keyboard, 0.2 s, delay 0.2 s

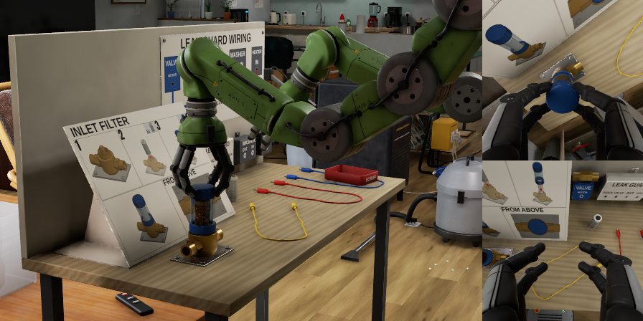R 57 310 1677, -51 82 25, 43 -1 90, 51, tips 18 -34 146, 18 34 147, -18 34 147, -18 -33 147. L -75 372 1446, 0 100 0, 90 0 43, 30, tips 19 23 146, 18 -23 146, -18 -23 146, -18 23 146. Base. Camera 511, 0 21 98, 100 0 0

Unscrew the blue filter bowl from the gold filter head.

R> x1 L> a1 r1 e1 x12 thumb 1 17 6 index -2 -23 9 middle -1 -23 9 ring -1 22 9
